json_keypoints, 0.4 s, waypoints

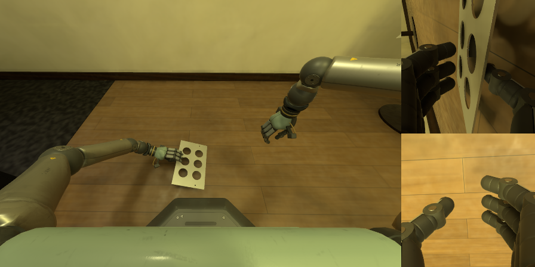R 498 -329 317, 0 -1 -100, -2 100 -1, 31, tips 0 -25 145, 23 23 147, 0 23 147, -23 23 147. L 518 136 63, -7 -89 -45, 3 45 -89, 28, tips 0 23 145, 23 -22 147, 0 -22 147, -23 -22 147. Base. Head 0 52. Camera 128 0 810, 62 0 -79, 0 -100 0
{"right": {"points": [497.9, -327.6, 437.5, 498.3, -354.6, 317.8, 497.4, -303.8, 317.1], "thumb": [0.0, -25.3, 144.6], "index": [23.0, 22.8, 147.0], "middle": [0.0, 23.2, 146.5], "ring": [-23.0, 22.9, 147.0]}, "left": {"points": [526.9, 242.7, 117.0, 519.0, 146.6, 41.7, 517.4, 125.1, 84.4], "thumb": [0.0, 23.4, 145.1], "index": [23.0, -22.1, 146.6], "middle": [0.0, -22.1, 146.5], "ring": [-23.0, -22.2, 146.6]}, "base": [0.0, 0.0, 0.000], "head": [0.001, 0.900]}

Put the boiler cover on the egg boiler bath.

{"right": {"points": [497.9, -327.5, 437.4, 498.3, -354.7, 317.8, 497.4, -303.7, 317.1], "thumb": [0.0, -25.5, 144.7], "index": [23.0, 22.4, 146.8], "middle": [0.0, 23.8, 146.9], "ring": [-23.0, 22.5, 146.9]}, "left": {"points": [526.7, 244.2, 118.2, 518.7, 144.1, 48.4, 517.2, 125.2, 91.4], "thumb": [0.0, 23.6, 145.2], "index": [23.0, -22.1, 146.7], "middle": [0.0, -22.3, 146.5], "ring": [-23.0, -22.4, 146.5]}, "base": [-0.1, 0.1, 0.000], "head": [-0.001, 0.900]}
